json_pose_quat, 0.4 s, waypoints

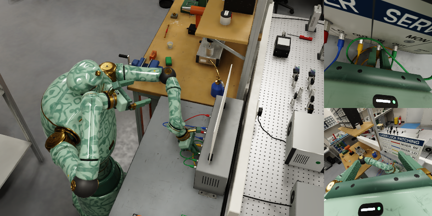R 364 -46 566, 54 79 -29, 81 -58 -8, 110. L 593 90 63, 55 -1 -84, 2 -100 2, 12. Base. Camera 752 -866 1475, -22 63 -75, 95 32 -1
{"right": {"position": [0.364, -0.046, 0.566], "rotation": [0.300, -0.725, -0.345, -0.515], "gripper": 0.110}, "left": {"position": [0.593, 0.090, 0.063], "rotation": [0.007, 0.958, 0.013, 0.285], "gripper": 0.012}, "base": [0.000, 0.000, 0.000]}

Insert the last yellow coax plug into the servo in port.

{"right": {"position": [0.367, -0.046, 0.565], "rotation": [0.301, -0.725, -0.345, -0.515]}, "left": {"position": [0.603, 0.091, 0.062], "rotation": [0.006, 0.957, 0.014, 0.289], "gripper": 0.000}}
